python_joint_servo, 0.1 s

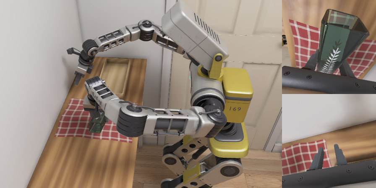R joints 105 19 -109 61 -88 66 -138, 653 -138 110, 42 1 -91, 1 -100 0, 30. L joints 111 27 -113 88 -66 72 -36, 488 89 83, 1 -13 -99, 100 0 1, 50. Torso joints 317. Base. Camera 213 934 952, 9 -76 -64, -99 -11 0
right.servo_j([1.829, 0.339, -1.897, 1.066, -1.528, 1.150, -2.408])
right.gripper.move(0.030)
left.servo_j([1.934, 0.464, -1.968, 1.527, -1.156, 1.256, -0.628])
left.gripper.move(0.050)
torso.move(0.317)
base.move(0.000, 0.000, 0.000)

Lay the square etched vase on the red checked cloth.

right.servo_j([1.830, 0.340, -1.897, 1.068, -1.527, 1.151, -2.407])
left.servo_j([1.812, 0.450, -1.905, 1.451, -1.107, 1.106, -0.693])
left.gripper.move(0.040)
